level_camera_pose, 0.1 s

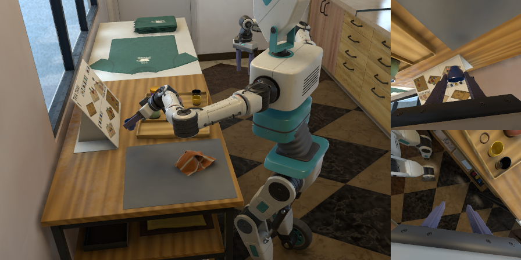R 234 883 1983, 0 100 0, -71 0 70, 67. L -318 907 1514, -71 65 27, -36 -1 -93, 52. Base. Camera 1872, -2 53 85, 100 3 0
R559721746500600500429500570067 L421727628429565527464499407052 B500500500

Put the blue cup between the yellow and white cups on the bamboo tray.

L431725637434566537451500413048
